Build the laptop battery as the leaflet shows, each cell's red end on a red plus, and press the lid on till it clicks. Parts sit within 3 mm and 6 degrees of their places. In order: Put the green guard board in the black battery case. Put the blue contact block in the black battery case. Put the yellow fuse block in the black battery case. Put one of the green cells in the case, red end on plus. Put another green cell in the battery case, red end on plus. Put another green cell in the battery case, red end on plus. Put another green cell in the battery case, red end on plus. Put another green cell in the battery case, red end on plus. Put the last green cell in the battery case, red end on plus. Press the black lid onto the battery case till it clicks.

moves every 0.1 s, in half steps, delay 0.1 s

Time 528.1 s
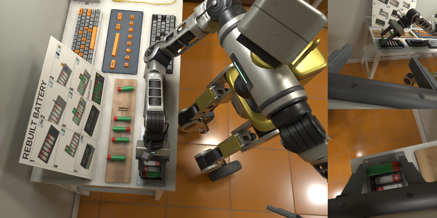C569 R503753282497576436400500504064e506728388 L578706242413529539540496592110e655722278

R500502500
hold
R500500500
hold
R500500500500502500500
R498504499
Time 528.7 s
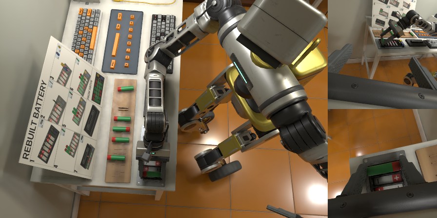C569 R503754282497576436400500504064e506729388 L578706242413529539540496592110e655722278

R498508499
R497510501
R500508500
R500508500
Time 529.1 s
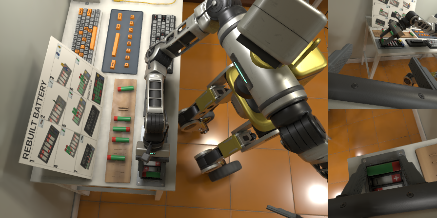C569 R503756282497576436400500505064e506729388 L578706242413529539540496592110e655722278

R500510500
R500510500
R499508502
R500504500
